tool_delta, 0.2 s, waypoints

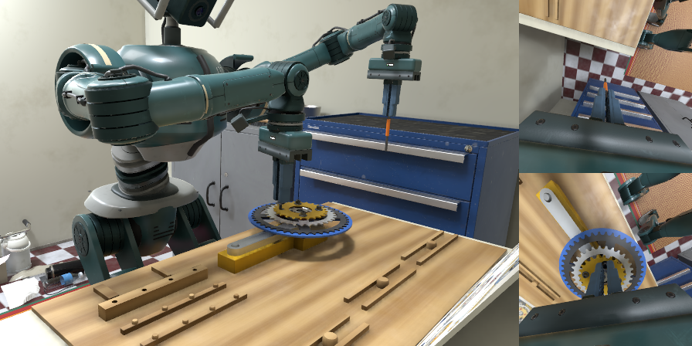R 49 225 782, 0 100 0, -48 0 88, 8. L 313 88 1052, 0 100 0, -76 0 65, 4. Base. Camera 321, 1 23 97, 100 -4 0

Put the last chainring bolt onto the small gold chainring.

R499500503500500500492 L500500500500500500496 B500500500
